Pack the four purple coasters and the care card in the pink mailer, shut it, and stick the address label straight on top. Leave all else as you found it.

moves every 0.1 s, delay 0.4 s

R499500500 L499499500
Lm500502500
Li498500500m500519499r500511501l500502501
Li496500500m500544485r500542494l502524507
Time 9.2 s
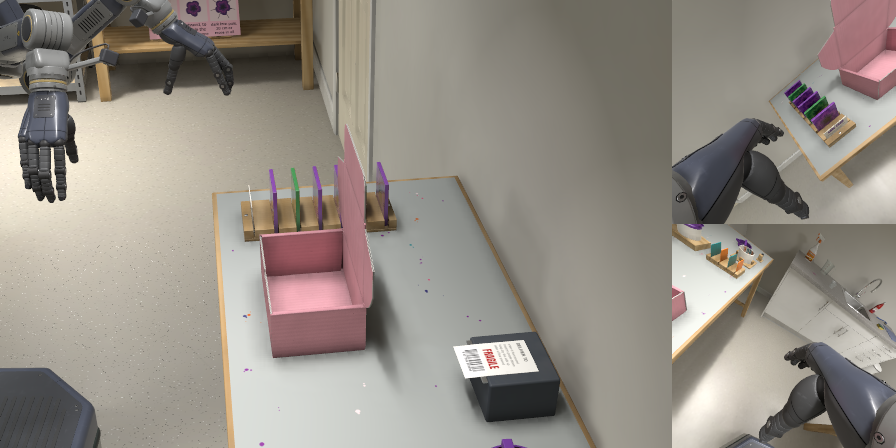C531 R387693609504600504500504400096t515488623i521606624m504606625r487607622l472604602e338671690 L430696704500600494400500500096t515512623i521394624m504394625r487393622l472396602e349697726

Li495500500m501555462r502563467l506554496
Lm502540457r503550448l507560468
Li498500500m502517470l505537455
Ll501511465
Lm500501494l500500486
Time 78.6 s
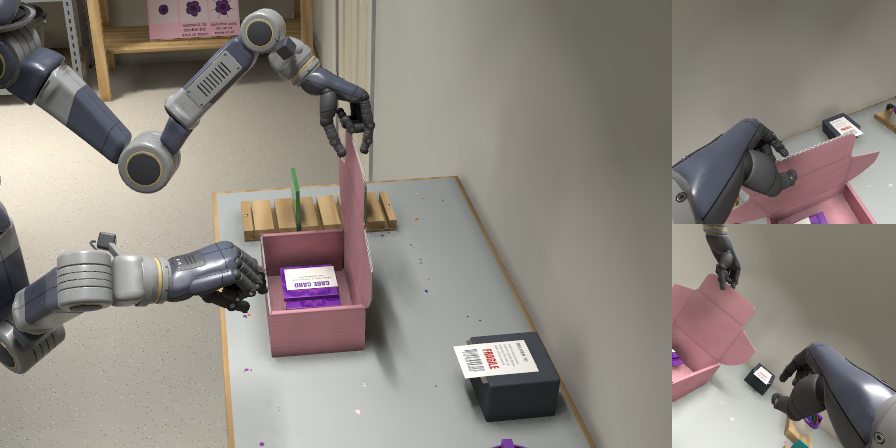C531 R469695526557579523573438530009t515529624i515563625m506544575r490540566l478539560e382723541 L505680609515590459401510487011t515471625i515435626m506456574r490459565l479461559e419694622

Lt500494500i501507500
hold
Lt500494500i501507500
Lt500495500i501507500
Lt500495500i501507500
Lt500495500i501507499
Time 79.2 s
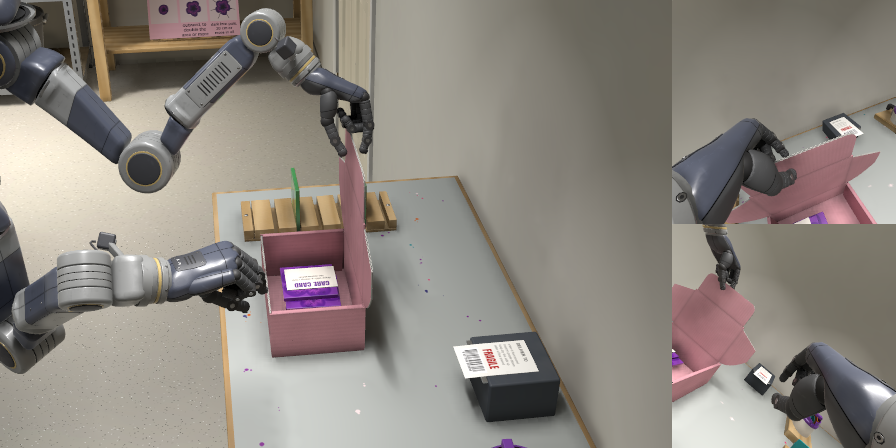C531 R469695526557579523573438530009t515529624i515563625m506544575r490540566l478539560e382723541 L505680610515590459401510487007t515469625i516438626m506456574r490459565l478461559e419694623

Lt499494500e501500505
Lt500496498i500506498e501502516
Lt501489496i502512496m500500498r500500499l500500499e502502524
Lt502484493i503518493m500500497r500500497l501500497e502502527
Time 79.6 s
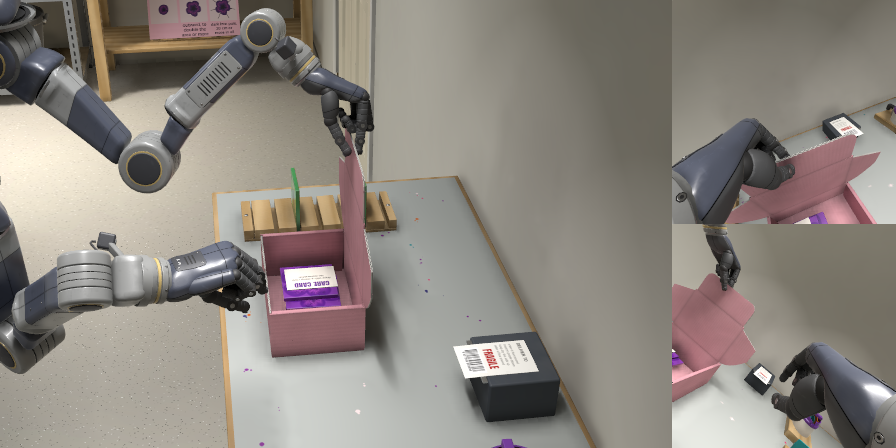C531 R469695526557579523573438530009t515529624i515563625m506544575r490540566l478539560e382723541 L505680610515590459401510487000t515462625i517446626m506456574r490459565l479461559e419694623

Re500500499 Lt502482493i503519492m500500497e502500527
Lt502482493m500500497r500500497l501499497e501498527
Lm500500497r500500497e501497526
Lm500500497l500500498e501495526
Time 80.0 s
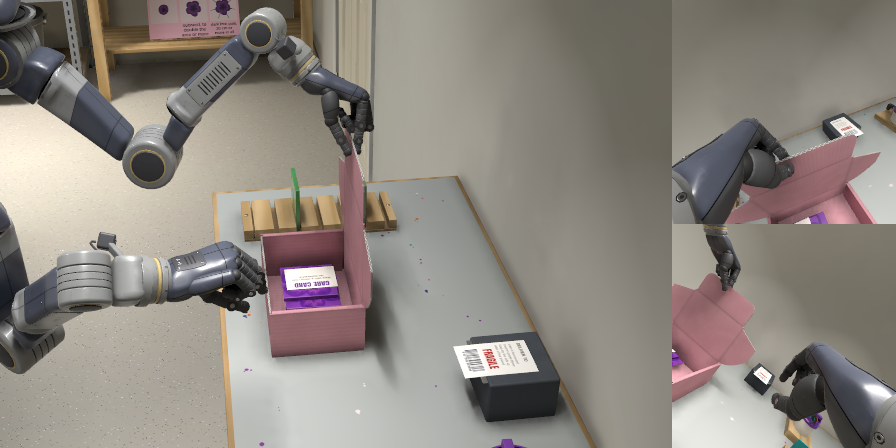C531 R469695526557579523573438530009t515529624i515563625m506544575r490540566l478539560e382723541 L506680610515590460401510487000t515461625i517448626m506456572r490459564l479461558e419695632

Lm500500497r500500497l500500498e501493527
L496499499500501494500e494502522
L491500499502501484500m500500497r500499497l500499498e479522512
L484502498503500475500e465538504
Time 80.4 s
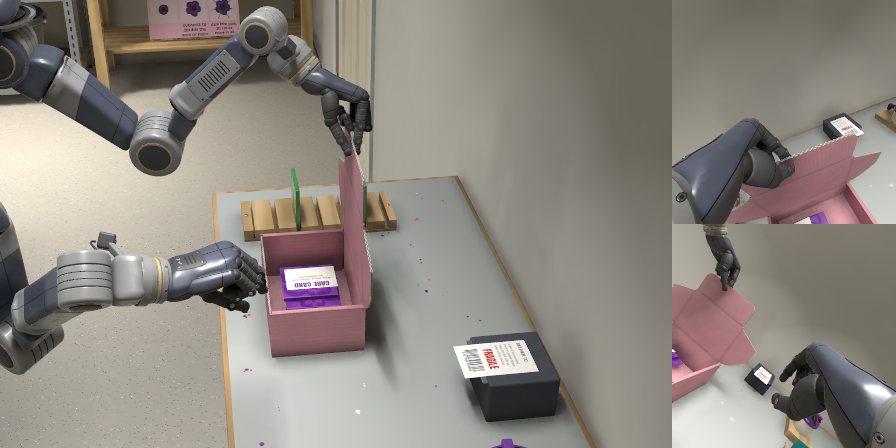C531 R469695526557579523573438530009t515529624i515563625m506544575r490540566l478539560e381723541 L505681610515590460401510487000t516461625i519449626m506456569r490459561l479460555e420693643

L480504497504500470500m500500497l500499498
L480507497504500469500i501519492m500499498r499499499
L480510497504500470500
L481514497504500471500
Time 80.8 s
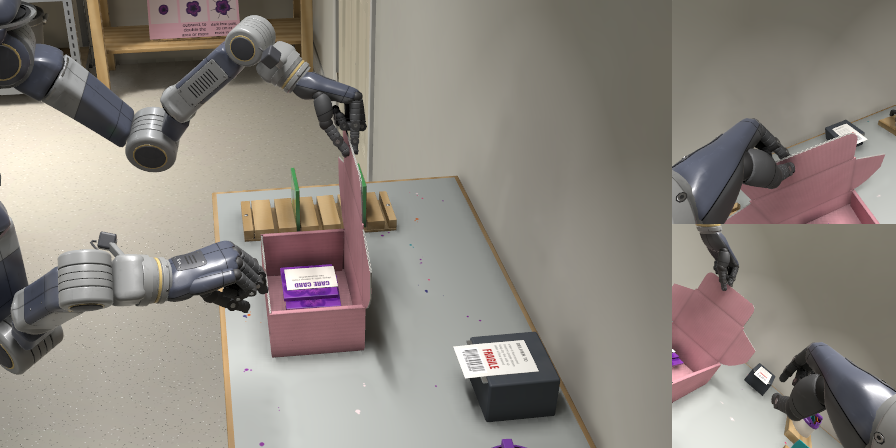C531 R469695526557579523573438530009t515529624i515563625m506544575r490540566l478539560e381723541 L503681609534586462406532488000t517461624i519448626m506456565r490459557l478459552e411702650

L483517498504500473500r500499499
L486520498504500476500
L488522498503500478500
L490524499503500480500
